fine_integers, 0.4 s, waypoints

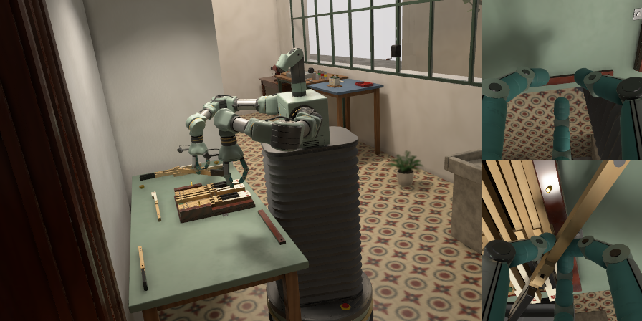R 522 -127 122, 5 1 -100, -53 -84 -4, 6, tips 0 -15 146, 6 7 143, -5 7 143. L 370 332 220, 0 0 -100, 52 -85 0, 31, tips 0 24 147, 20 -12 147, -21 -12 147. Base. Camera 395 1760 771, -4 -95 -31, -99 8 -12
52161,-12710,12208,-29901,8685,-654,618,0,-1511,14586,578,727,14311,-495,736,14270,37036,33219,22023,-30250,-8474,0,3148,0,2362,14667,2020,-1205,14679,-2084,-1208,14659,0,0,0

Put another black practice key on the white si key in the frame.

52033,-4778,11995,-30910,-631,-617,580,0,592,13387,-1126,-670,12909,1206,-665,12869,37033,33226,22021,-30255,-8475,-1,3144,0,2371,14667,2033,-1206,14715,-2038,-1194,14702,1,-3,-2
